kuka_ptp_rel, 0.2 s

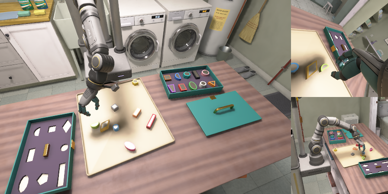R joints -8 15 -4 106 -43 53 94, 497 -62 967, -1 0 -100, 42 -91 0, 27, tips 13 19 104, 20 59 105, 6 59 105. Torso joints 524. Base. Camera 901 40 1478, -61 21 -76, 30 95 2

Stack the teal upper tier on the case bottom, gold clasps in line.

PTP_REL {A1 3.83, A2 5.92, A3 -2.00, A4 -7.23, A5 2.05, A6 0.45, A7 -1.66}
GRIP(26.8)
